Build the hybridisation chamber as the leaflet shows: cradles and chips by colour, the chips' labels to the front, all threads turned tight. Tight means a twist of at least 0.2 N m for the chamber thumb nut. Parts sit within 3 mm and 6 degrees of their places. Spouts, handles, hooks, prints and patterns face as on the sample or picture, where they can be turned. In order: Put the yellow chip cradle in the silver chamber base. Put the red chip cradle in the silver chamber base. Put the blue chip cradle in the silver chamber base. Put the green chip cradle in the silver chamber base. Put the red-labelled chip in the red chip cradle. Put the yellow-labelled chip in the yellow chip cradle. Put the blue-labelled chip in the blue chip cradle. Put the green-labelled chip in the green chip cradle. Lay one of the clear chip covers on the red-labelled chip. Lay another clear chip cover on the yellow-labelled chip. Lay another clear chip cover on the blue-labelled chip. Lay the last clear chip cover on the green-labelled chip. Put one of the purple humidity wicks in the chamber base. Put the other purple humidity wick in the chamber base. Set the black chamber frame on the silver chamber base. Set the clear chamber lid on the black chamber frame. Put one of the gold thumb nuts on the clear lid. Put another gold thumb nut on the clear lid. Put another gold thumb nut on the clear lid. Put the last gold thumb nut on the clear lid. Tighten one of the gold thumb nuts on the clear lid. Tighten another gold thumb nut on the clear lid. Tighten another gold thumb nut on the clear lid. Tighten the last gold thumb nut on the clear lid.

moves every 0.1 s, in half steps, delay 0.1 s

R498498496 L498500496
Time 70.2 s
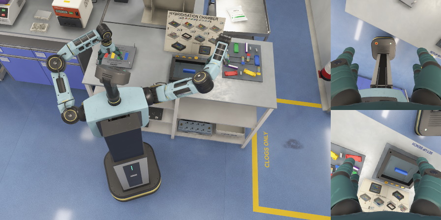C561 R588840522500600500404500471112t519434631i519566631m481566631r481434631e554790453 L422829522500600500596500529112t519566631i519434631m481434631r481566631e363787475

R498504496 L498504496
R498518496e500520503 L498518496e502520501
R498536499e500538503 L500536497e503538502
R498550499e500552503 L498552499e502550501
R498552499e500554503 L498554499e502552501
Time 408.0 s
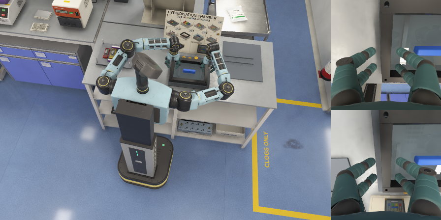C561 R583888550500600500401500513038t519473631i519527631m481527631r481473631e596845476 L522888558500600500599500487038t519527631i519473631m481473631r481527631e447827539

R496498499 L497498498
hold
hold
R498506499 L497506498
R497514498 L497514498
R497524498 L497524498
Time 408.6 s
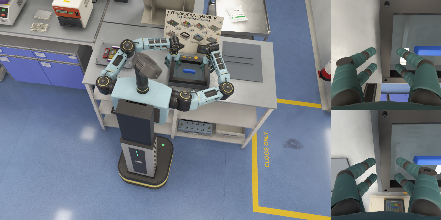C561 R582888550500600500401500513038t519473631i519527631m481527631r481473631e596845476 L521888558500600500599500487038t519527631i519473631m481473631r481527631e447827539

R497530498 L497530498
R498532499 L498534499
R498532499 L497534498
R498530499 L497530498
R497522498 L497522498
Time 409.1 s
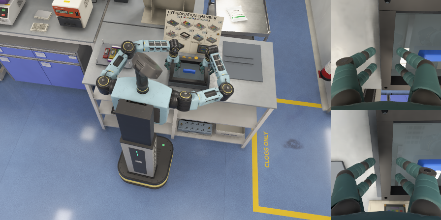C561 R582895550500600500401500513038t519473631i519527631m481527631r481473631e596847475 L521895558500600500599500487038t519527631i519473631m481473631r481527631e447830539

R497512498
L497506498
hold
Rt500504500i500496500m500495500r500505500 Lt500494500i500505500m500505500r500496501
hold
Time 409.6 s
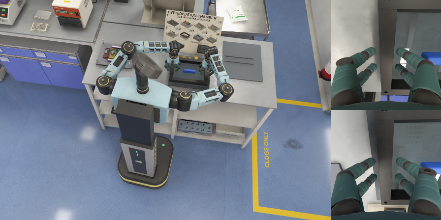C561 R582898550500600500401500513037t519473631i519527631m481527631r481473631e596848475 L521898558500600500599500487037t519527631i519473631m481473631r481527631e447831539

Rt500504500i500496500 Lt500494500i500506500m500506500
Rt500504500i500496500m500496500r500505500 Lt500494500i500506500m500506500r500495500
Rt500504500i500496500m500496500r500505500 Lt500494500i500506500m500505500r500494500
Rt500504500i500496500m500496500 Lt500499500i500506500m500505500r500494500
Rt500504500i500496500m500496500r500502500 Li500506500m500506500r500494500
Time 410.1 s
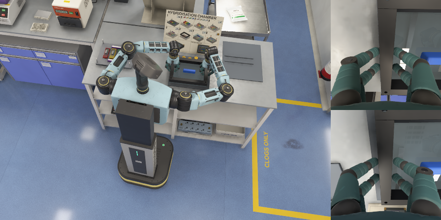C561 R582898550500600500401500513025t519480631i519521631m481520631r481480631e596848475 L522898558500600500599500487021t519519632i519482631m481481631r481520631e448831539

Rt500504500i500496500m500496500r500499500 Lt500497499i500502499m500502499r500498499
Rt500499500i500496500m500501500 Lt500489496i500512495m500511495r500488495
Rt500504498i500495498m500494498r500507498 Lt500482493i500522490m500521490r500477490
Rt500512496i500485494m500483494r500518494 Lt500478490i500529485m500528485r500470485
Rt500519493i500475488m500474488r500528488 Lt500479491m500528486r500472486
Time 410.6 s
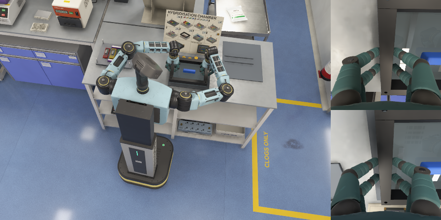C561 R582898550500600500401500513020t519481631i519518631m481518631r481481631e596848475 L522898558500600500599500487018t519518631i519484631m481483631r481518631e448831539

Rt500519492i500473487m500473486r500528486
Rm500473486
hold
Rr500527487
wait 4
L498496499
hold
hold
L498496496
hold
hold
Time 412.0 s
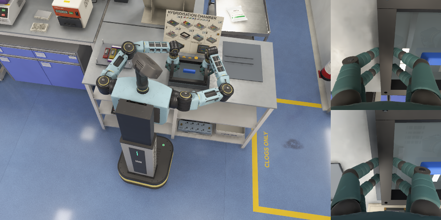C561 R582898550500600500401500513018t519483630i519517630m481517631r481483631e596848475 L522898558500600500599500487018t519517631i519484631m481484631r481518631e448831539

hold
R497488498 L497488498
R497478498 L497476498
R497462498 L497462498
R496450499 L496448499
R492430501 L492428501
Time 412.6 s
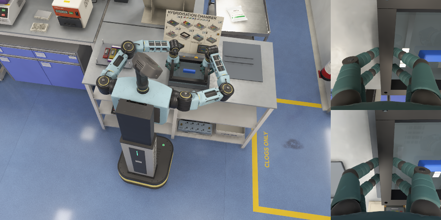C561 R582894550500600500401500512018t519483630i519517631m481517631r481483631e596847475 L522894558500600500599500487018t519517631i519484631m481484631r481518631e447830539

R481420508500502500500 L483418509
R454430520500506500500 L457432530500506500500
R427454533500512500500 L432454556500512500500e451480515
R409478537500518500500 L416478574500518500500e443490519
R403490535500524500500 L414492583498522499500e447498517
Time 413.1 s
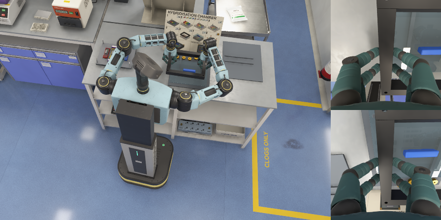C561 R575881554500600500401500517018t519483630i519517630m481517631r481483631e594844481 L514881564500600500599500483018t519517631i519484631m481484631r481518631e442824540

R405498529500526500500 L418498581500526500500
R409498524500526500500 L425498579500526500500
R407498523500526500500 L426498577501528498500
R406498524500526500500 L425500579501526498500
R409498527500524500500 L429500574501524498500
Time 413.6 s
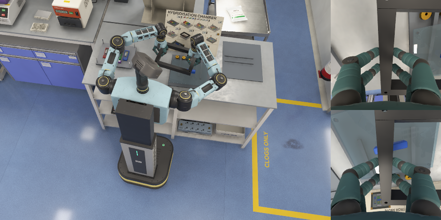C561 R555881561500600500406500535018t519483630i519517630m481517630r481483631e587845492 L498881582500600500594500465017t519517631i519484631m481484631r481517631e432824543

R419498527500520500500 L436500564500520500500
R437498520502514501500 L449498547500514500500t500481493i500529485
R455498513502510501500 L463498532500510500500
R472498507 L478498516
hold
